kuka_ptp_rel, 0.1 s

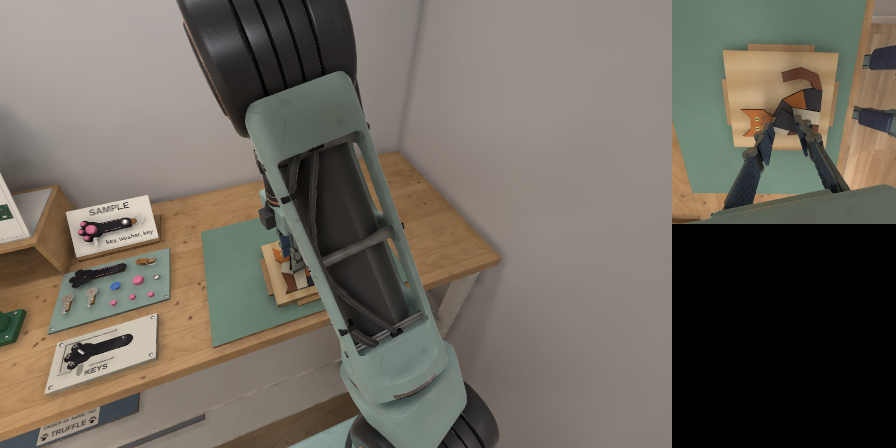R joints -22 29 -22 112 16 42 65, 478 29 74, 0 0 -100, -96 -27 0, 36. Torso joints 396. Base. Camera -4 105 655, 66 -26 -71, -37 -93 0

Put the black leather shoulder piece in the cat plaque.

PTP_REL {A1 0.73, A2 0.42, A3 0.39, A4 0.10, A5 0.67, A6 -0.48, A7 -0.64}
GRIP(32.3)
